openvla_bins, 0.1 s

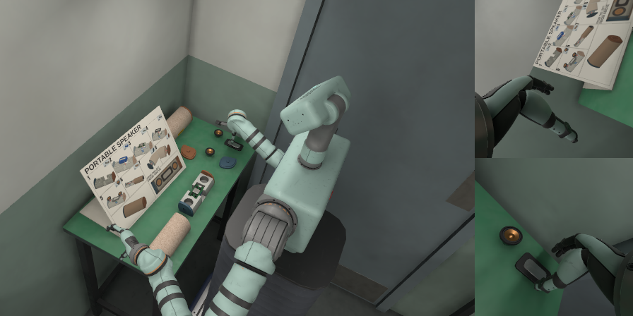R -6 -99 1769, -19 67 72, 40 -62 67, 62, tips 13 2 105, 18 76 105, 3 76 105. L -382 270 1228, -71 33 62, 36 93 -7, 81, tips 13 10 103, 18 -89 104, 3 -89 105. Base. Camera 1263, 18 -68 -72

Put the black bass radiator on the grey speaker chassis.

129 128 128 128 128 128 196 128 128 128 128 128 128 128 128 128 128 128 128 128 128 128 255 128 128 128 128 128 128 128 128 128 128 128 128
